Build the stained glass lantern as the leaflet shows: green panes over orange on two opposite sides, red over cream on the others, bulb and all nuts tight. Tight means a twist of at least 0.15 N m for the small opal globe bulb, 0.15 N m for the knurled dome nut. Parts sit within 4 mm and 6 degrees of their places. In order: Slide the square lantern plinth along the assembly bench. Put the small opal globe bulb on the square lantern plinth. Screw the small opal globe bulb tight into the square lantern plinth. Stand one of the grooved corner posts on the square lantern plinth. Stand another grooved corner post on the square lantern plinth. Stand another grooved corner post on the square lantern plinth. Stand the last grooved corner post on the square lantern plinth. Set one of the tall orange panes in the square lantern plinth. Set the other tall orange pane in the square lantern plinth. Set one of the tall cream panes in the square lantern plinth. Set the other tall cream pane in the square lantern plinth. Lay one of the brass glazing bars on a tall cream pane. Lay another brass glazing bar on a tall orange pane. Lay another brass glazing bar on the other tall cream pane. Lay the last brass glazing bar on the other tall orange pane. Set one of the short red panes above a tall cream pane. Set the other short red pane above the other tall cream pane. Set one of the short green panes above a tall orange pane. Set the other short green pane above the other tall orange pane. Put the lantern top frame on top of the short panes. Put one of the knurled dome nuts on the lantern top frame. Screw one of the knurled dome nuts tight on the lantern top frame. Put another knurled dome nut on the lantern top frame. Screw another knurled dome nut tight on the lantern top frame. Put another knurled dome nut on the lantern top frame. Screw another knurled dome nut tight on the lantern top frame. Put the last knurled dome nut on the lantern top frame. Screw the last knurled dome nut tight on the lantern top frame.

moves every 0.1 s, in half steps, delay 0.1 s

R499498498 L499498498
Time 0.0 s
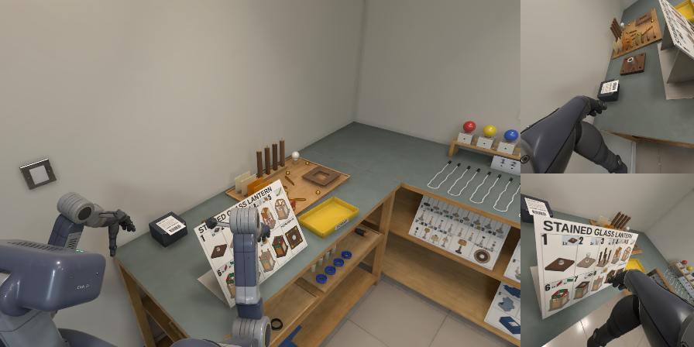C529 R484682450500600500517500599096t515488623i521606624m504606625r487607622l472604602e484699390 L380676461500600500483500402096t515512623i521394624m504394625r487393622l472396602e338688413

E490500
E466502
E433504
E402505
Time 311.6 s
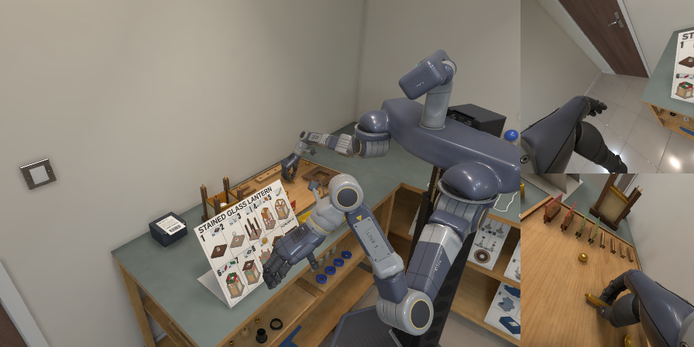C529 R529731643501600500409501458004t515537624i523556626m506556625r490541558l479540553e590664594 L511650396500600500597500526096t515512623i521394624m504394625r487393622l472396602e572662377

R454420461500522500500
R435420448500528500500
R422426440501534502500r499501499l500501499
R417434436499536503500
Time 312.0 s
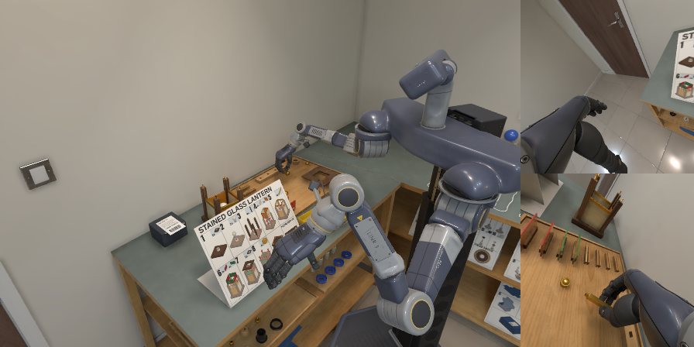C529 R519714635500600501404501472004t515537624i523556626m506556625r490542557l479541552e599664594 L511650396500600500597500526096t515512623i521394624m504394625r487393622l472396602e573662377

R416438434499538503500
R413442434499540503500e475482510
R411446431499540503500e461474515
R409448429499540503500
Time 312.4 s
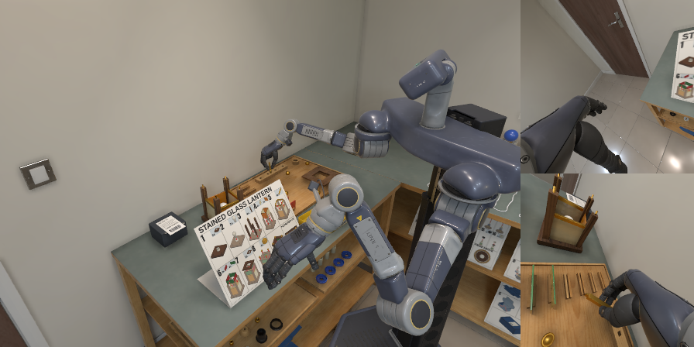C529 R500701621500600502400500501004t515537624i523556626m506556625r490543556l478542551e597662595 L511650396500600500597500526096t515512623i521394624m504394625r487393622l472396602e573662377

R409452429501540502500
R409456429501542502500
R408460430499542503500e402466495
R407462428499542503500e392462485
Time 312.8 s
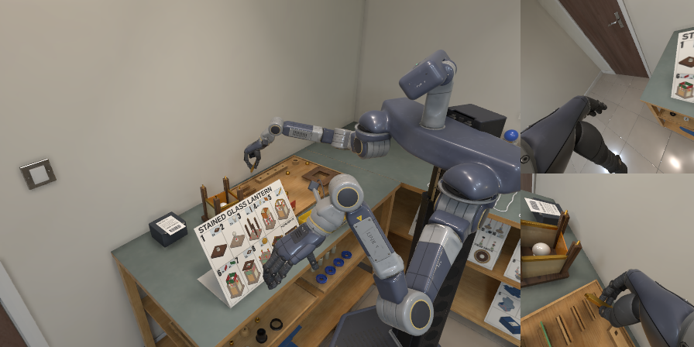C529 R482692607499600502404499527004t515537624i523556626m506556625r490543556l478542551e582656596 L511650396500600500597500526096t515512623i521394624m504394625r487393622l472396602e572662377

R407464428501542504500e383462472
R405468427501542504500e379466455
R405476427501542502500e375466436
R409482429501542502500e379464421
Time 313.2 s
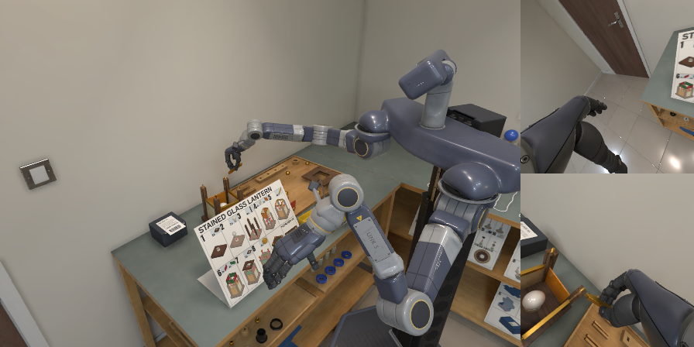C529 R461684591498600503417497556004t515537624i523556626m506556625r490543556l478542551e557648590 L511650396500600500597500526096t515512623i521394624m504394625r487393622l472396602e573662377

R422494437502536503500e399472417
R439506450501528504500e419480422
R462516470499518503500e450494442
R483520485501510502500
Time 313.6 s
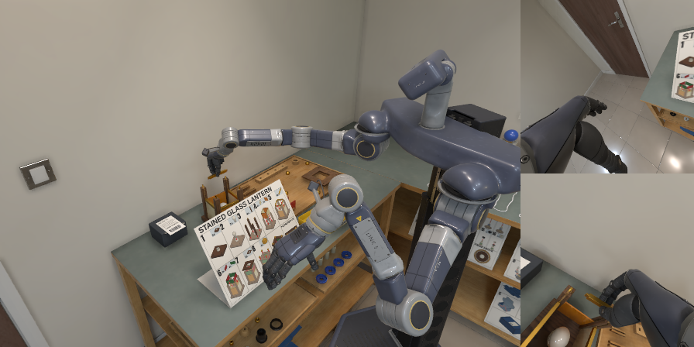C529 R440683575498600504438496579004t515537624i523556626m506556625r490543556l478542551e535642573 L511650396500600500597500526096t515512623i521394624m504394625r487393622l472396602e573662377

R495514493
hold
hold
R503498498
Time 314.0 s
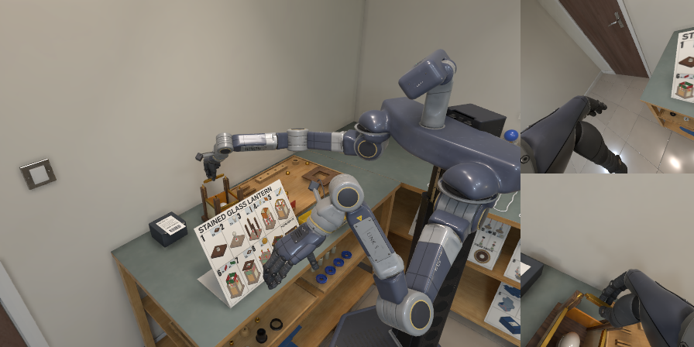C529 R437686573497600504442495581004t515537624i523556626m506556625r490543556l478542551e532642568 L511650396500600500597500526096t515512623i521394624m504394625r487393622l472396602e573662377

hold
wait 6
R504506499500502500500
R504512499501504502500
R503514498
